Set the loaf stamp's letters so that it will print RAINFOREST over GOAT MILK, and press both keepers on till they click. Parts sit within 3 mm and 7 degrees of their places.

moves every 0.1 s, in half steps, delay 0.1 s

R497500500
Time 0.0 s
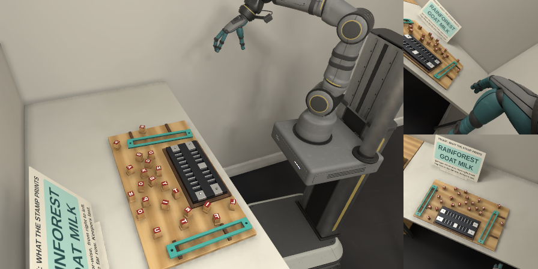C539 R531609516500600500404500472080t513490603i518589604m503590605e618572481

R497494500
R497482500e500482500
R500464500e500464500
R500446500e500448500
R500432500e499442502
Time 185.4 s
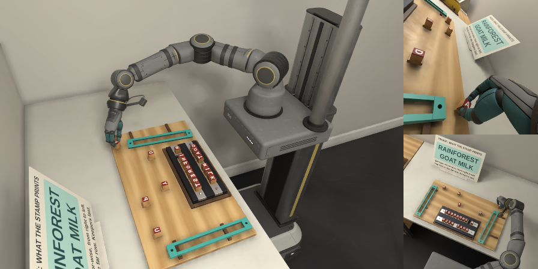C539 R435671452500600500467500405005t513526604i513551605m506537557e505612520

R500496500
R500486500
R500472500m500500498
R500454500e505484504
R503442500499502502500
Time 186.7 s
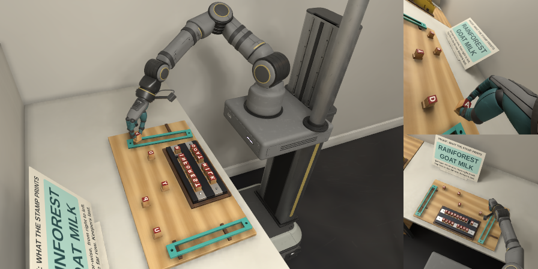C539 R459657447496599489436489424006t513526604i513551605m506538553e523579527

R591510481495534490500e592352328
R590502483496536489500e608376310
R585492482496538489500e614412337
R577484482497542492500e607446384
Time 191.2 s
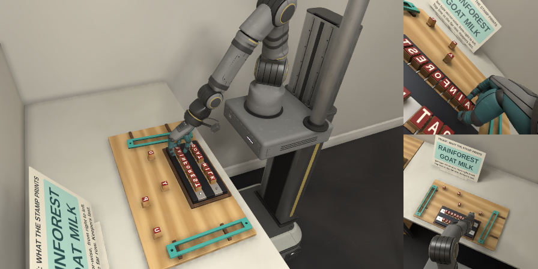C539 R489668440501600500407501463016t512519605i513559606m505536561e554557471

R497476500
R499460502
R502450501
R502452501
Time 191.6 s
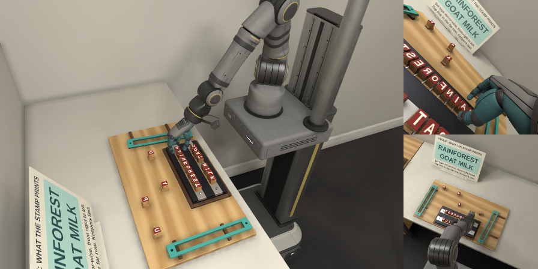C539 R489663440501600500407501463016t512519605i513559606m505536562e558556474

R500468500
hold
hold
hold
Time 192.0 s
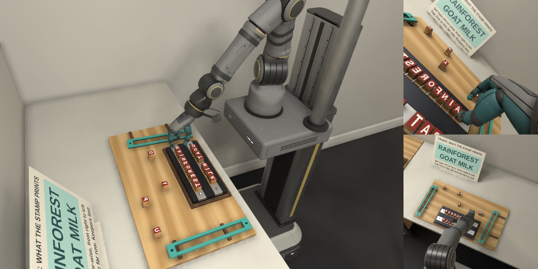C539 R489659440501600500407501463016t512519605i513559606m505536562e561555475

R499498502
hold
hold
hold
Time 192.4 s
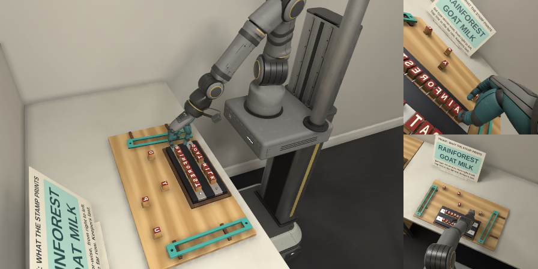C539 R489659440501600500407501463016t512519605i513559606m505536562e561555475

hold
Rt500499500i499502500
Rt500491501i499511501
Rt500480501i499521500
Rt500474499i500524499
Rt501478497i501519497
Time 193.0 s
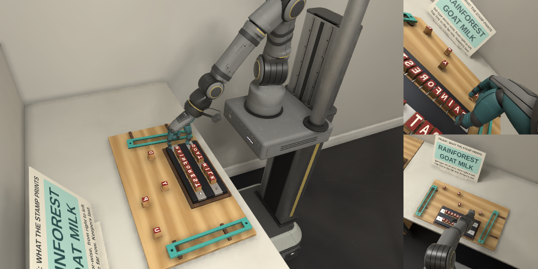C539 R490659440501600500407501463042t512503606i512579606m505536562e561555475

hold
hold
hold
Rt500499500
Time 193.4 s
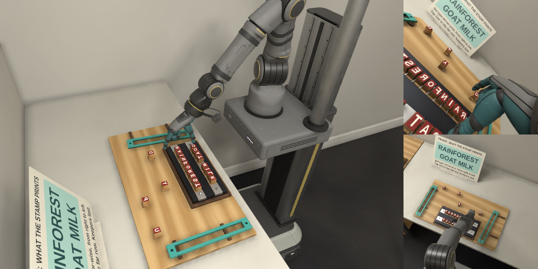C539 R489659440501600500407501463060t513490603i513589604m505536562e561555475

Rt500501501i500499501
R495502503498492506500t500509500i500490498
R486504509495482514500t500514495i500483490
R480504514490474523500t500512494i500485488
R476500519487466523500i500490489
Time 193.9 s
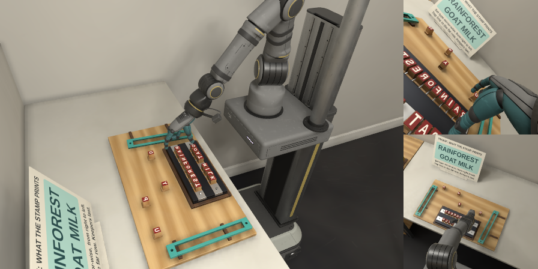C539 R488660441497600499409497458043t512499602i513574599m505536562e557554479

R480498523487458518500t500501493i500497495
R485500529491450511500i500497498
R489504533492446506500
R487506539495440503500t498498488
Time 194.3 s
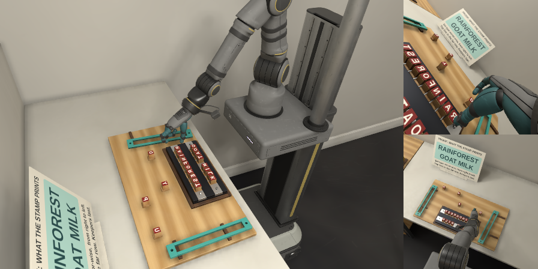C539 R485659444487599492420485443030t514510604i513568591m505536562e553554484

R477506544497428500500t499501493
R468504552503414497500t499503495e430528486
R463504561508402494500t500504497e413540477
R462504565514394493500t500501500i500498500
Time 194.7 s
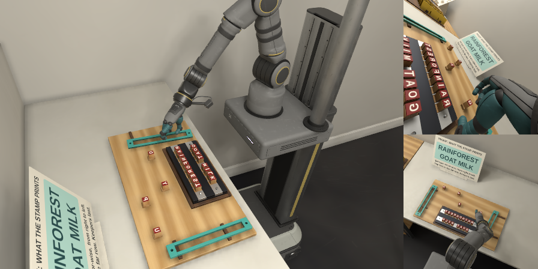C539 R480660450490598485452482414030t513509592i513567591m505536562e542558483

R461504569518390495500t500503500i500495499m500500498
R459506568520390496500t500502499i500499500m500500501
R464520556521406497500t500501499i500502500m500500501
R473532543521428500500m500500501
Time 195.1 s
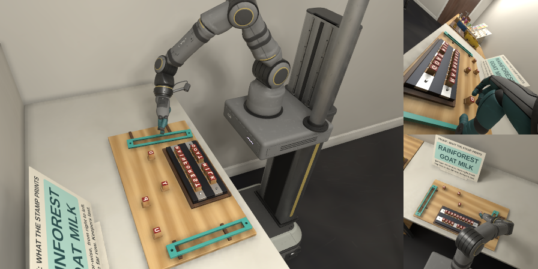C539 R474660460499600491508491401026t513512591i513564591m505536562e527567480

R483528525516456500500
hold
R496506505504492501500
hold
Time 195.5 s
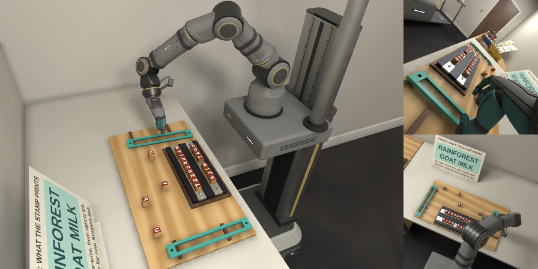C539 R471664465501600499532499405027t513512591i513567591m505536562e522572478

hold
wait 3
R501498498
hold
hold
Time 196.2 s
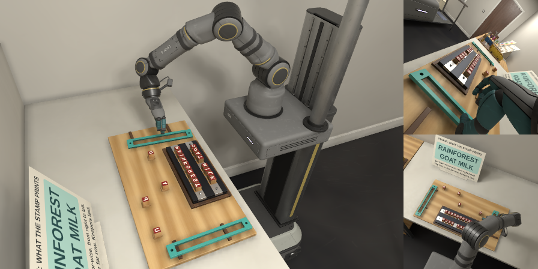C539 R471664465500600500533500406027t513512591i513567591m505536562e522572478

hold
hold
R499506502512500505500
R499516502523500510500
R497526500533500513500
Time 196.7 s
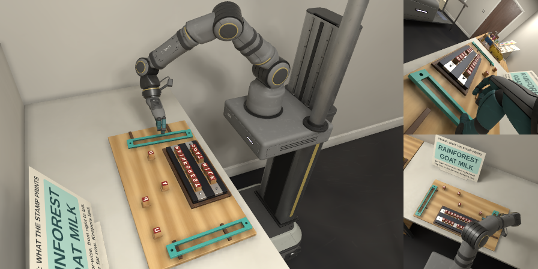C539 R471665465500600501533501406027t513512591i513567591m505536562e522572478

R498534499535500512500
R498540499527500508500
R500546500
R500544500
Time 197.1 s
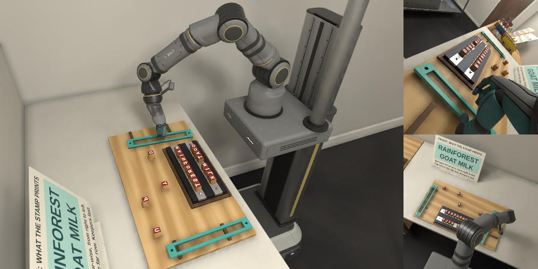C539 R471670465493598519532520408027t513512591i513567591m505536562e524572472

R500538500
R499526502
R499516502
hold
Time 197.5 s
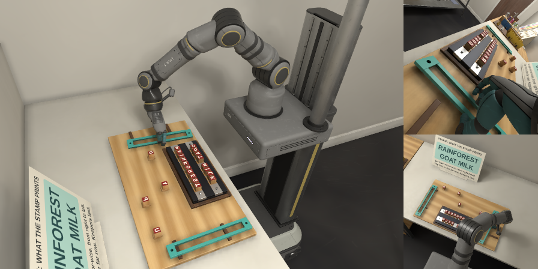C539 R471676465493598521532522408027t513512591i513567591m505536562e522575471

R500504500t501502500i500497500
Rt501508500i501492500
Rt501512500i501488501
Rt501510500i501488501
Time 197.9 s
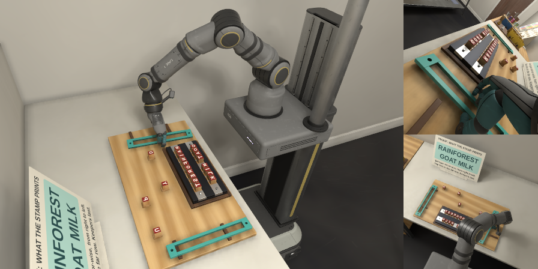C539 R471677465493598521532522408021t513516591i514563591m505536562e522575471

Rt500501500i500499499
Rt500502498i501496497m500500498
Rt500506497i501492495m500500497
Rt501508497
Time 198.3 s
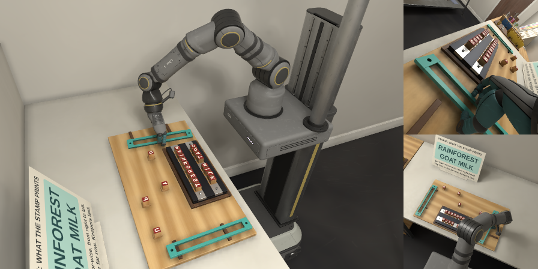C539 R471677465493598521532522408020t513516591i514561591m505536561e522575471

Rt501510497i502489496m500500497
hold
R499498502m500500497
R499494502
R499488502
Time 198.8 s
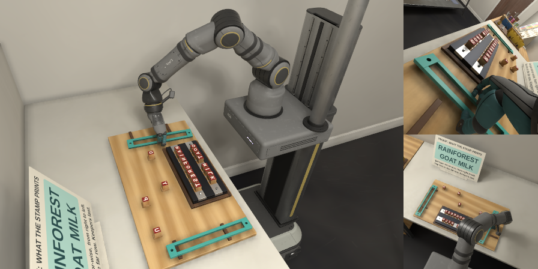C539 R471677465493598521532522408019t514517591i514560591m505537557e522575471

R500474500m500500498
R500456500
R502432501
R503418500500502500500t501510497m500500498
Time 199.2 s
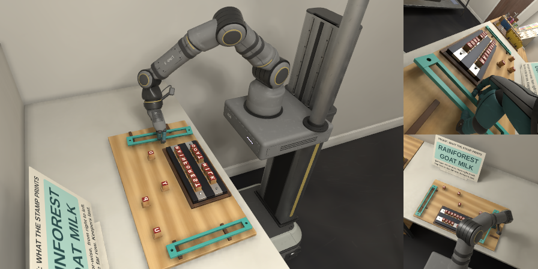C539 R471672465493598521532522408019t514517591i514560591m505537555e523573472

R509430492496512499500
R521452482490526496500
R537476464484544497500m500501499
R551490451483560498500
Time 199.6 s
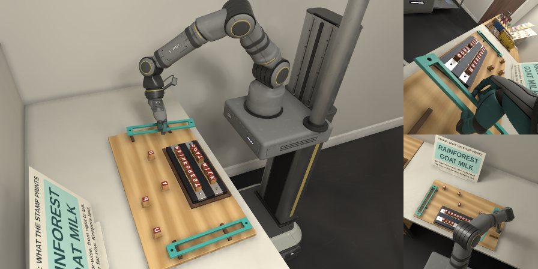C539 R474662463496598518521518404019t514517591i514560591m505537553e531566474

R561496442483570498500
R566498440484576500500
R567498439486578501500
R567498439487578502500
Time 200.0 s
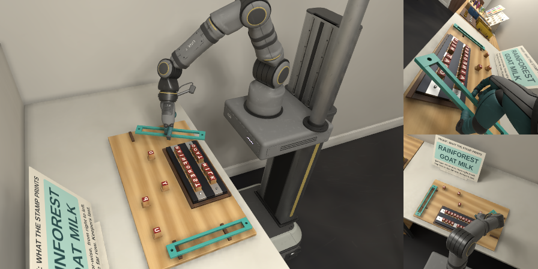C539 R482662454500599510487510401020t514517591i514560591m505537553e539561476

R568498437490576502500
R567500439493576502500
R563500443496570502500
R556500448497566500500
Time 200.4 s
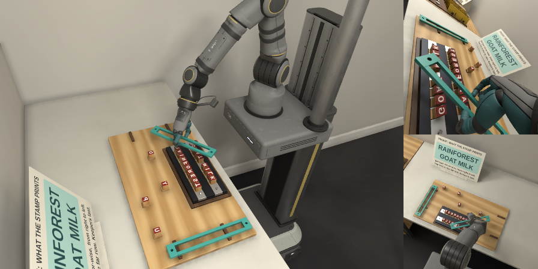C539 R494661442502600504444504418019t514517591i514560591m505537553e553554483

R554500451501562498500
R556500448507566492500
R556504448510566485500
R551510454514558478500
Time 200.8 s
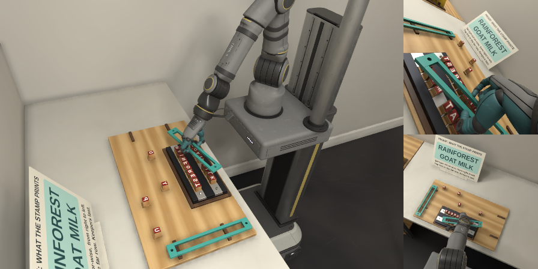C539 R503661434506600504418507443019t514517591i514560591m505537553e557553484

R539518468515542474500
R524522479510524480500
R512520489
hold
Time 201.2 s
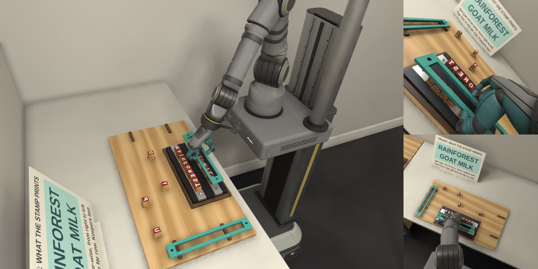C539 R508664430517598509411519459019t514517591i514560591m505537553e556554480

hold
hold
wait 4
R497500503
hold
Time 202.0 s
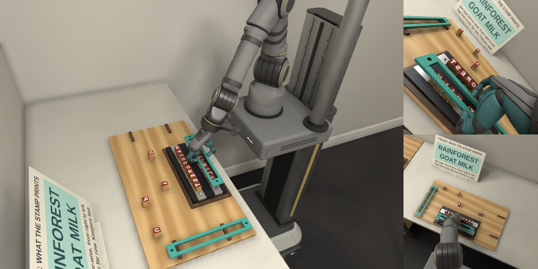C539 R509665430518598509411520460020t514517591i514560591m505537553e555555479

hold
hold
R497504503500500497500
R496510502500500494500
R496514502
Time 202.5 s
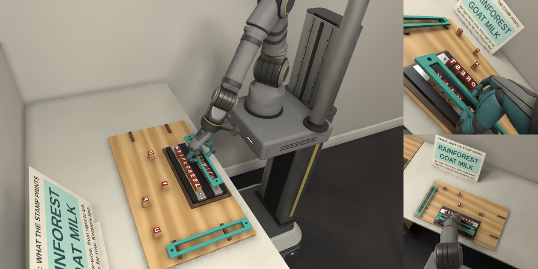C539 R508666430519598509411521460020t514517591i514560591m505537553e554555478

R497512500501500496500
R499510502
hold
R503504503
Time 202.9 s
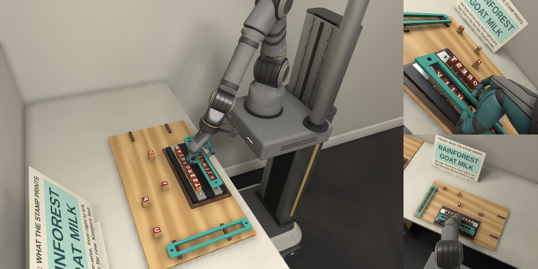C539 R508668430521597509411523460020t514517591i514560591m505537553e553556477

R506502505
R506500505
R505500504
R502504501
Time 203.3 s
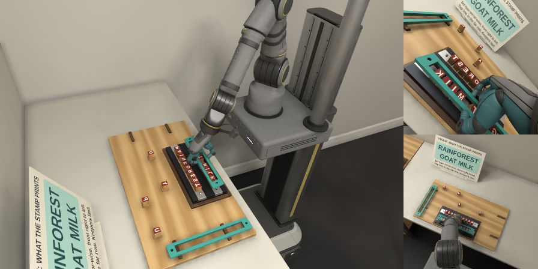C539 R509668431521597509411523460020t514517591i514560591m505537553e554556477

R499508502499500502500
R499510502496500510500e520502477
R499512502493500517500e542504465
R503516503491500519500e569512443
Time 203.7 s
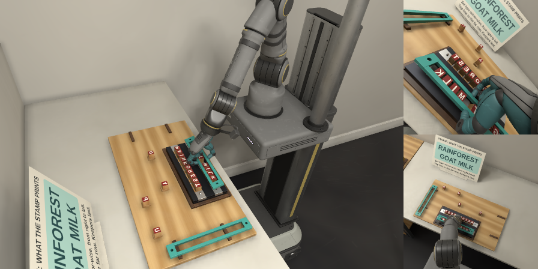C539 R509669431520598509411522460019t514517591i514560591m505537553e554556476

R503510503493500517500e598524431
R505510504494500513500e623542414
R500502503494500516500e644564408
R498498499492500515500
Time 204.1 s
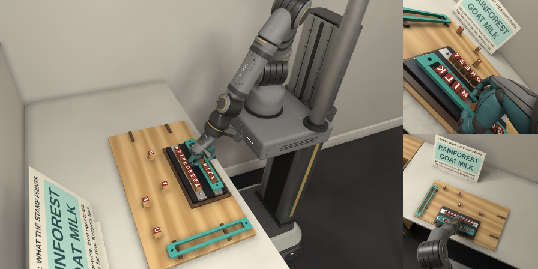C539 R509672431510599504409511459019t514517590i514561591m505537553e571561463

R497498497494500513500
R497502497494500510500
R496506499
hold
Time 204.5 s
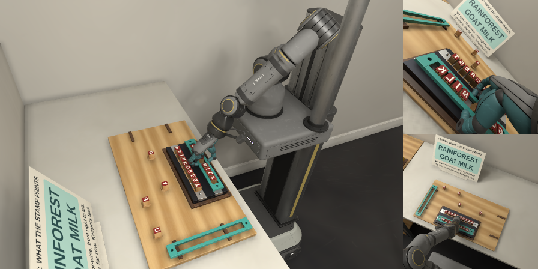C539 R509672430503600501409503459019t514517590i514561591m505537553e584569455

hold
hold
hold
Rt500506498i501493498
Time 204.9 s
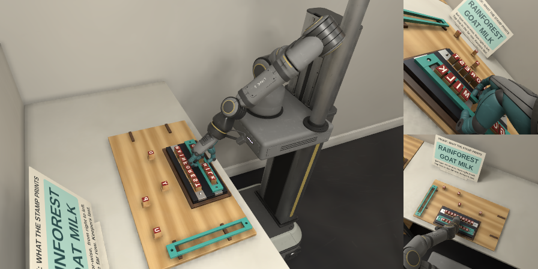C539 R509672430502600500409502459019t514517591i514561591m505537553e585570454

Rt500501500i500499500
Rt500499500i500501500
Rt500498500i500502500
hold
hold
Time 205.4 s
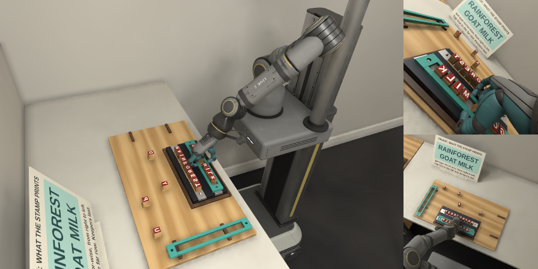C539 R509672430502600500409502459022t514515591i514563591m505537553e585570454

Rt500499500
hold
R499496502
R499488502
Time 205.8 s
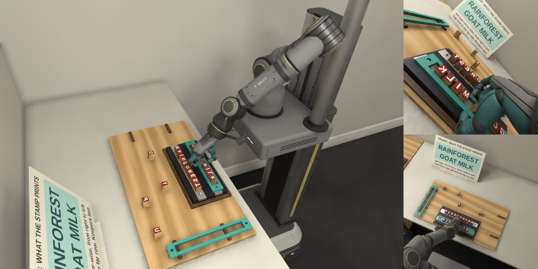C539 R509672430502600500409502459023t514514591i514563591m505537553e585570454

R499484502
R498484499500502503500m500500502
R501488496499502504500t499501500m500500505
Ri499501500m500498506
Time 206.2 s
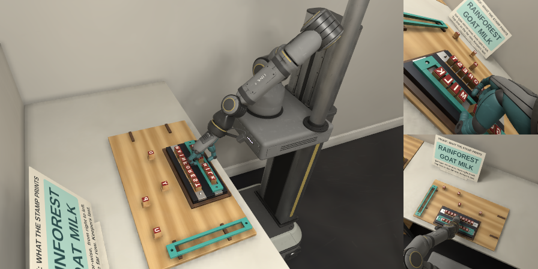C539 R509670430501600500408501460023t514514591i514563591m505537555e584567457

Rm500499506
Rm500500505
Rt500504500i500496501
Rt501505500
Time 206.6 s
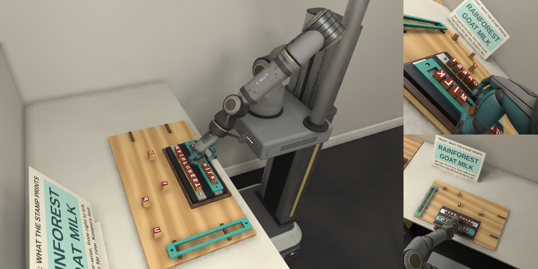C539 R509670430500600500408500460022t513516591i513563591m505537561e585568457

Rt501505500i501495500m500500501
Ri500496500
hold
Rt500502500i500499500
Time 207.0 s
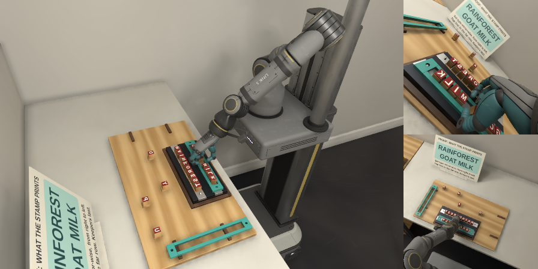C539 R509670430500600500408500460013t514521591i514558592m505537562e585568457

Rt500500499i501497499
Rt499498500i500500499
R499502502t500500499
R499506502t500501500i500501500
R499510502
R497512503
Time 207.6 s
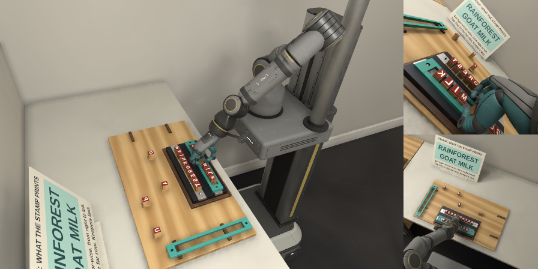C539 R509670430500600500408500460013t514521590i514557591m505537562e586568457

R496514502
R499514502
R499518502
R499522502i499500502
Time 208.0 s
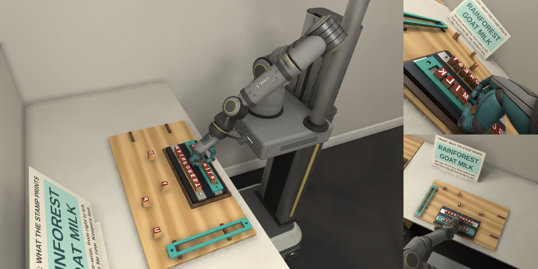C539 R509671430500600499408500460012t514522590i515557590m505537562e587571454

R499524502t500499501i499501502
R497524500503500500500t500502501i500499501
Rt500504500i500496500m500500497
Rt501506500i501495500
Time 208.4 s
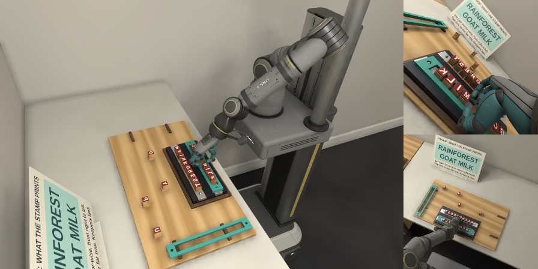C539 R509672430500600499408500460012t514522588i515558589m505537562e587571453

hold
R499520502m500500497
hold
hold
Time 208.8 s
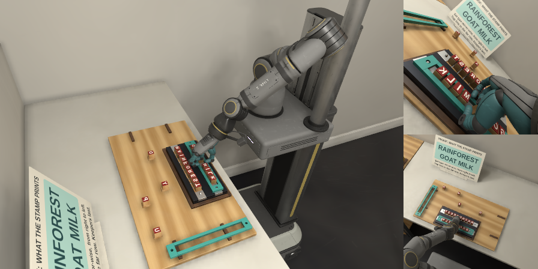C539 R509672430500600500408500460008t514525587i515555588m505537558e587572453

R502508501m500500497
R502498501
R502492501t500499503i499500503m501500500
R500488500t499493503i498507503m500500504
R499488502t499488502i498511502m500500505
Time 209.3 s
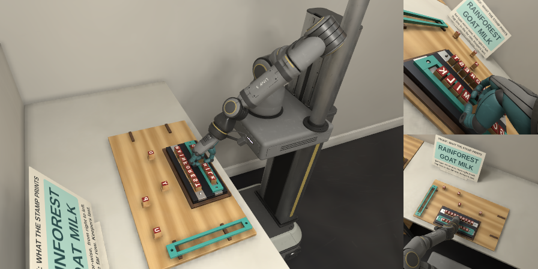C539 R509672430500600500408500460006t514526589i515554590m506537556e586570455

Rt499489501m500500505e500494506
Rm500500504
R499500502
R499504502t500498500
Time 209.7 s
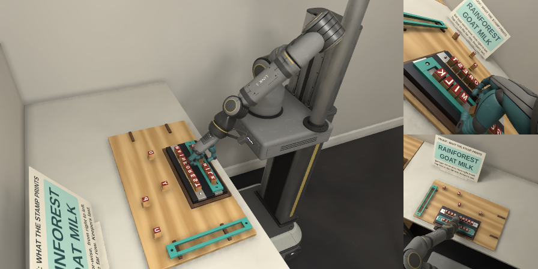C539 R509670430500600500408500460023t513515590i513565591m505536562e586569456

R499506502t500499500
R499508502
R499508502
hold
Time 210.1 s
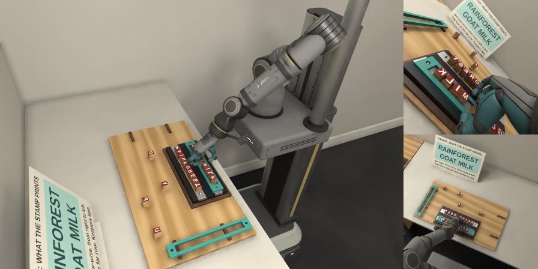C539 R509671430500600500408500460024t513514590i513565591m505536563e587570455

hold
hold
Rt500502500i500498500
Rt501508500i501492501
